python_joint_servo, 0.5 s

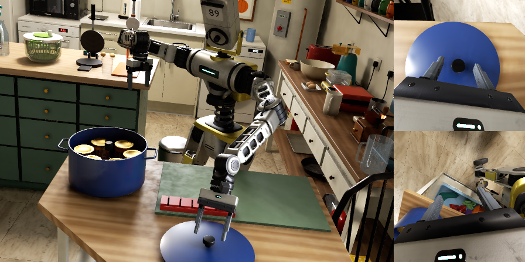R joints 102 65 -80 132 109 -102 -21, 303 -229 232, -1 0 -100, -100 0 1, 81. L joints 92 51 -122 49 -90 37 37, 618 557 63, 50 29 -82, 51 -86 0, 70. Torso joints 447. Base. Camera 1421 1211 817, -67 -63 -39, -72 69 12
right.servo_j([1.787, 1.140, -1.391, 2.305, 1.907, -1.789, -0.362])
right.gripper.move(0.081)
left.servo_j([1.598, 0.896, -2.131, 0.851, -1.565, 0.647, 0.647])
left.gripper.move(0.070)
torso.move(0.447)
base.move(0.000, 0.000, 0.000)

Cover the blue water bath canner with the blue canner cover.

left.servo_j([1.539, 0.873, -2.119, 0.806, -1.547, 0.609, 0.637])
